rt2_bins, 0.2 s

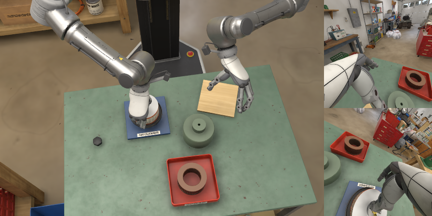R 677 -162 129, -18 7 -98, 91 -37 -20, 44, tips 12 8 134, 16 88 135, 6 47 80, -11 43 71. L 721 112 238, 31 -34 -89, -73 -68 0, 104, tips 8 15 130, 24 -113 135, 7 -118 133, -11 -118 128. Base. Camera 1233 -157 1236, -46 5 -89, 17 98 -4

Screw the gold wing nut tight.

0 128 123 127 129 130 155 166 129 131 128 128 128 128 128 128 128 128 128 128 128 128 128 128 128 128 0 128 128 128 128 128 128 128 128 128 128 128 128 128 128 128
